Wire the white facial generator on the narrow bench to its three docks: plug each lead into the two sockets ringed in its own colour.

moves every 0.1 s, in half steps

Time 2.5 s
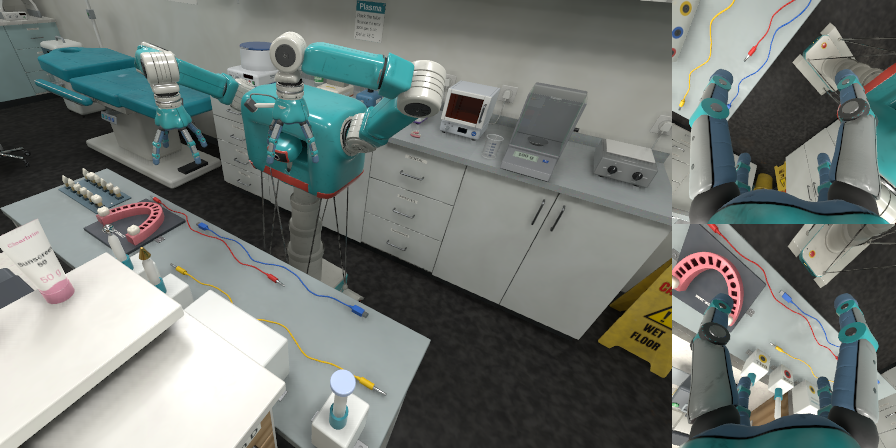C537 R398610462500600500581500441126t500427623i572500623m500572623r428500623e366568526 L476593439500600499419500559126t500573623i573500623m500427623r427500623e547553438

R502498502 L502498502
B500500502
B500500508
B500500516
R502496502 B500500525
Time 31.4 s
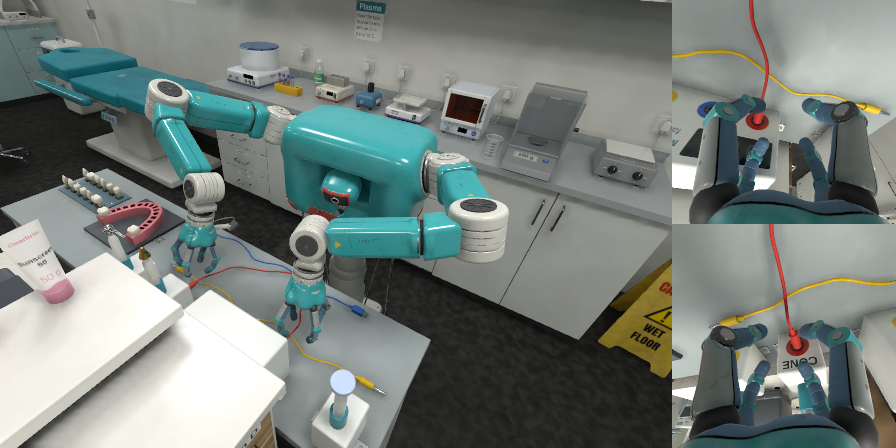C537 R418656401477595481489478403053t500467623i533500623m500534623r467500623e394578469 L490655357495597478582516555057t500535623i535500623m500465623r465500623e564589364

R482482520500554496500e506484503 L546490481502440500500
R479488522500554496500i501500500 L545494479500440500500
R478492520501554494500 L543498479502438498500
R476496517503554494500 L541498478502438498500
R476500517502554496500 L543500477502438500500
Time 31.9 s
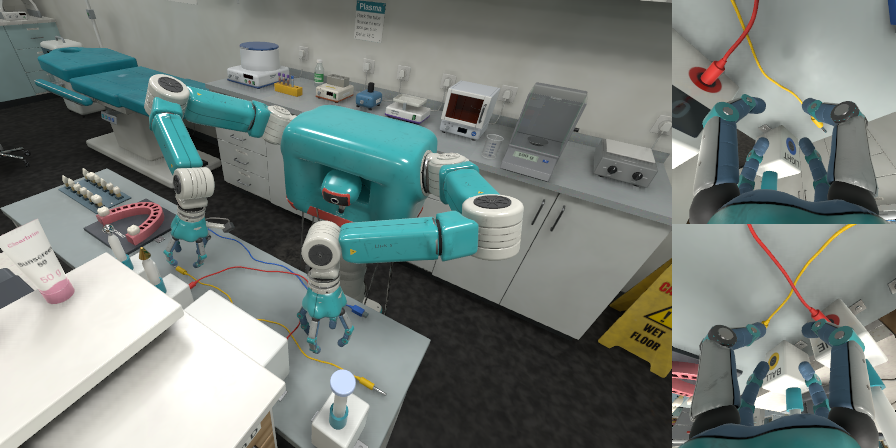C537 R412654407475597495441481421055t500465623i534500623m500534623r466500623e394577470 L503654351508598480538515591057t500535623i535500623m500465623r465500623e570587363

R476504517500554496500 L545502475502440500500
R476508517500554496500 L545504475500440500500
R476514515500554496500e498506500 L545510475500440500500e522500498
R478520516500552496500 L547518473502442500500
R485526512500542498500 L543528475502454500500
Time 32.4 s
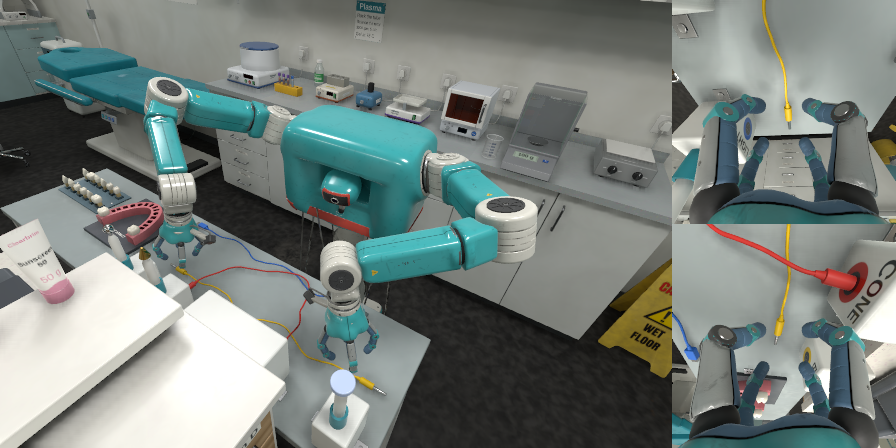C537 R405657411479598506412484456055t500465623i534500623m500534623r466500623e392579471 L514656344516598487488515598057t500535623i535500623m500465623r465500623e576589363

R489532507500532498500 L534536482500470500500
R496530504500518498500 L521534488500486500500
R498522504 L510524497
R500510502 L502514502
R502502502
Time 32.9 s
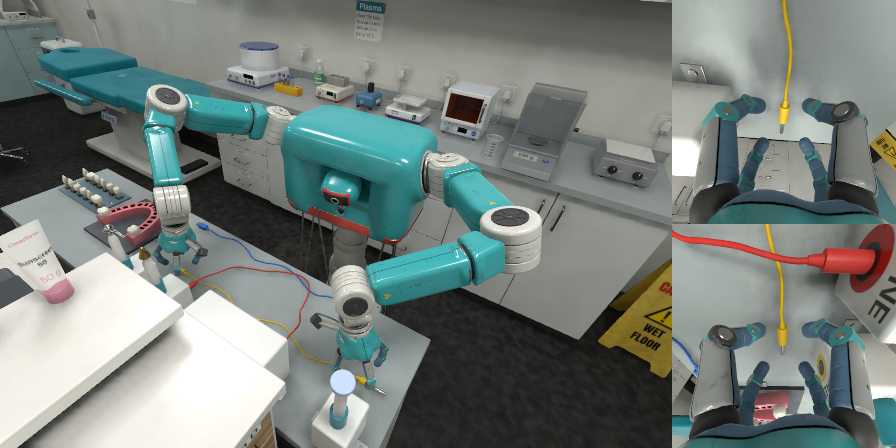C537 R403665412482598510404485475055t500465623i534500623m500534623r466500623e392583469 L521665341518598491469514594057t500535623i535500623m500465623r465500623e579593362

hold
hold
hold
R502510502t500505500i495500500m500495500r505500500 L504508500498508500500t500494500i495500500m500505500r505500500
R502524504 L508522501498514500500
R502530504 L508528501500514500500t500494500i495500500m500505500r505500500
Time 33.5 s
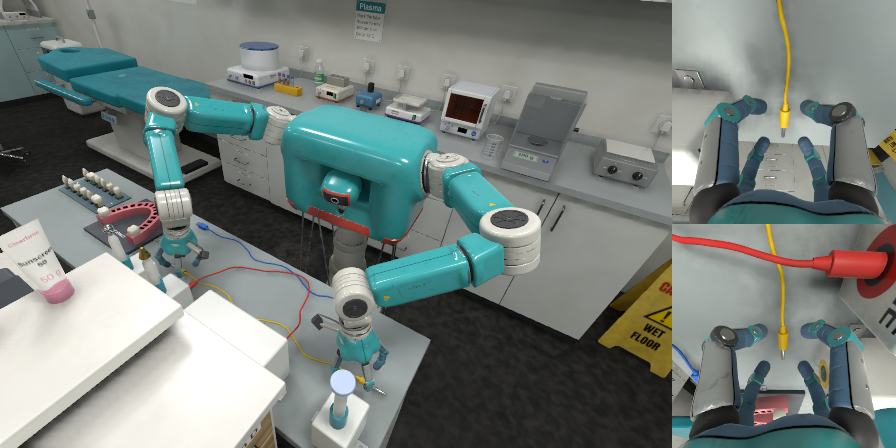C537 R403668412482598510404485475049t500469623i532500623m500532623r468500623e391584469 L521668341518598489475515596050t500531623i532500623m500468623r468500623e580594362

R502530502t500505500i495500500m500495500r505500500 L504528500500510500500t500494500i495500500m500505500r505500500
R500528502t500505500i495500500m500496500r505500500 L502526502t500494500i495500500m500505500r505500500
R500524500m500496500r505500500 L502524502t500494500i495500500m500505500r505500500
R502516500t500505500i495500500m500496500r505500500 L502516500t500494500i495500500m500506500r505500500
R502512502i496500500m500496500r505500500e505502490 L502510500t500495500i495500500m500506500r505500500
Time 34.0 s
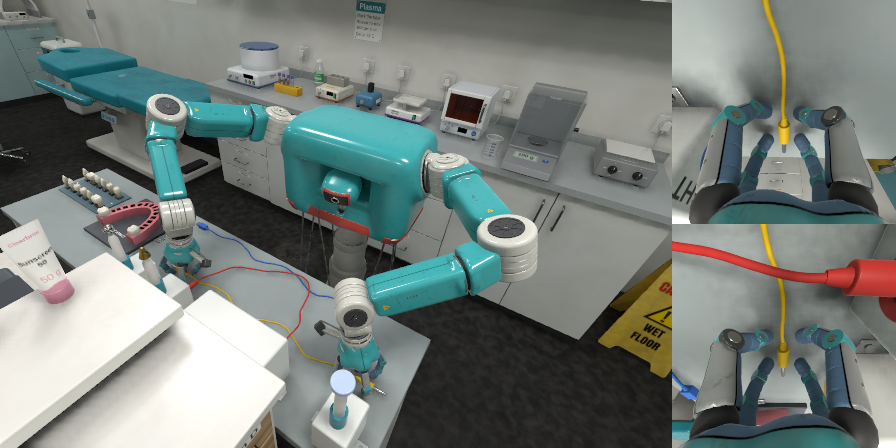C537 R404674412482598510404485474036t500476622i525500622m500526623r475500623e391588467 L521674341517598489479515597034t500522623i525500623m500474623r474500623e579598361

R498512502t500503501i497500501m500496500r505500500e502500496 Lt500495500i495500500m500506500r505500500
Rt500502501i497500501m500496500r505500500 L502510498t500496501m500506500r506500500
Rt500502501i497500501m500496500r505500500 Lt500496501i496500501m500506500r506500500
R496512504t500502501i497500501m500495500r505500500 Lt500497501i497500501m500506500r506500500
Rt500502501i497500501r505500500 Lt500496501i497500501m500506500r506500500
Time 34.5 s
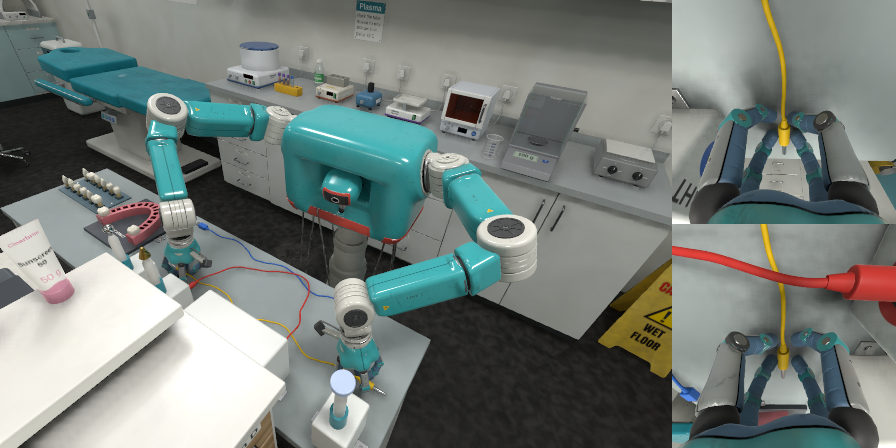C537 R404675412483598509404486474026t500482622i519500622m500521623r481500623e392588467 L521675341517598489479515597019t500514623i519500623m500482624r481500624e579598361

Rt500502501i497500501m500495500r505500500 Lt500496501i496500501m500506500r506500500
Rt500502501i497500501m500495500r505500500 Lt500500501i496500500m500501499r501500499
Rt500502501i497500501m500495500r505500500 Lt500502500i496500500
Rt500502502i497500501m500501500r500500499 L504510498i495500500
Rt500502501i497500501r500500499
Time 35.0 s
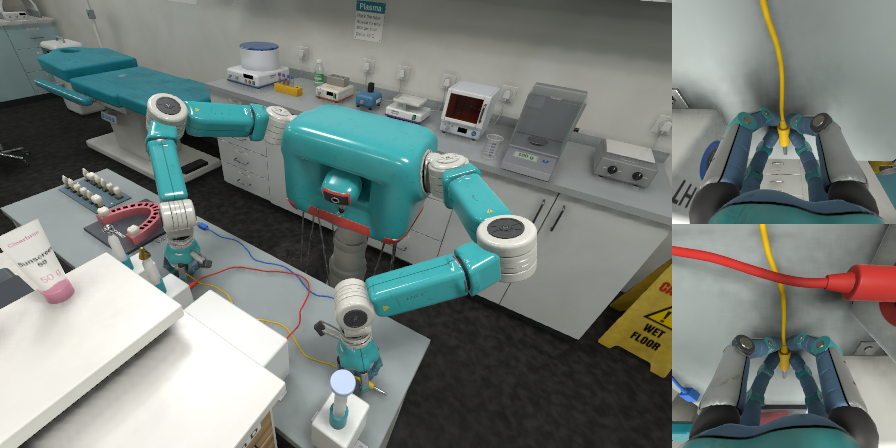C537 R404675412482598509404485474016t500487622i513500622m500517624r485500624e392588467 L521675341517598489479515597015t500511622i513500623m500483624r483500623e579598361

Rt500503501i502500501m500501499 Lt500499500i498500499m500505498r504500499
Rt500499500i499500500m500497499r503500499 Lt500493496i490500494m500514493r513500494
Rt500504498i492500496m500488495r512500495 Lt500487493i483500489m500521488r521500489
Rt500510494i483500490m500480490r520500489 L502504500t500486492i480500487m500523486r523500486
R497500506t500513492i479500487m500476487r524500486 L500492502i481500488m500522487r521500487
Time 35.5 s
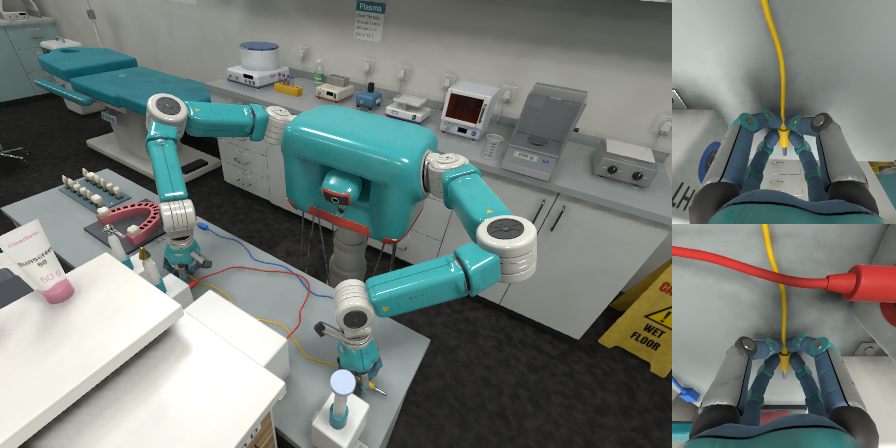C537 R404675412482598510404485474013t500490622i512500622m500516623r486500623e392588467 L521675341517598489479515597011t500509621i511500621m500485622r485500622e579598361

R497490506502494502500 L495478506500502498500
R497482506502480502500 L480456520500512500500t500490494i485500491m500519490r518500490e490474503
R501474506500468500500t500507496i487500493m500484492r516500491 L461444540500524500500t500492496i488500493m500515492r514500492e479468504
R501472508500456500500 L444450554500542500500e467474504
R499474510500448500500 L431464563500558500500e457480505
